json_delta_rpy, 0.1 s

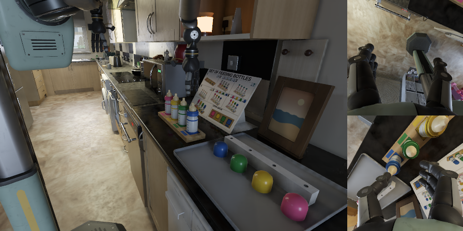R 567 -201 1131, 0 1 -100, 82 57 1, 64, tips 0 -42 145, 23 40 146, 0 40 147, -23 40 146. L 364 320 1299, 0 0 -100, 0 -100 0, 126, tips 0 76 145, 23 -74 147, 0 -74 147, -23 -74 147. Base. Camera -18 -794 1331, 59 72 -37, 77 -63 0

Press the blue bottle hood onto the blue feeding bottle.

{"right": {"position": {"x": -4.0, "y": -19.7, "z": -1.5}, "rotation": {"roll": 0.1, "pitch": 0.0, "yaw": 4.0}}}
